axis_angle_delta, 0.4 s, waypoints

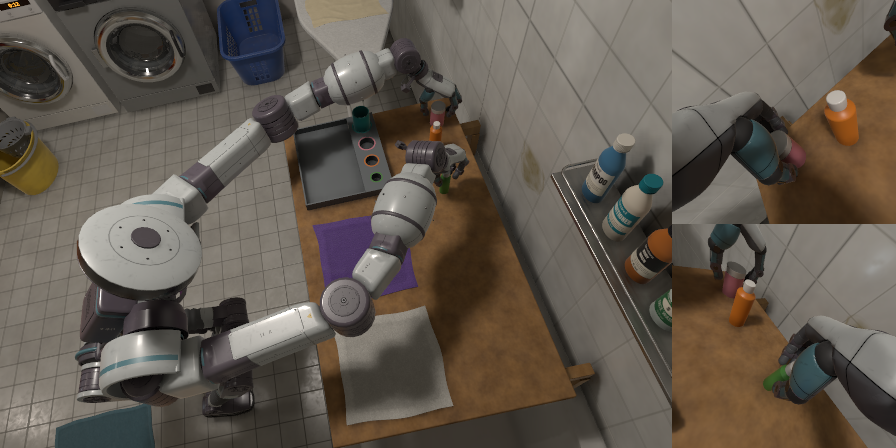R 982 249 74, 1 -2 -100, 88 48 1, 33, tips 22 31 153, 30 83 155, 6 85 154. L 1042 526 59, -1 1 -100, -97 25 1, 56, tips 21 -19 153, 30 -95 155, 5 -95 155. Base. Camera 634 -537 1268, -1 51 -86, 98 -18 -12

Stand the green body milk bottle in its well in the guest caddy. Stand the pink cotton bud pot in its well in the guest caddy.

right position: 0.0 0.0 -0.5; rotation: 0.91 -0.25 0.33 0.1; gripper: 2.1; thumb: -0.1 0.5 0.0; index: 0.0 -0.6 0.0; middle: 0.0 -0.7 0.0
left position: 0.0 -0.1 0.1; rotation: 0.23 -0.74 -0.63 0.1; gripper: 4.2; thumb: 0.0 -0.6 0.0; index: 0.0 0.8 0.0; middle: 0.0 0.8 0.0
base: 0.0 0.0 0.0
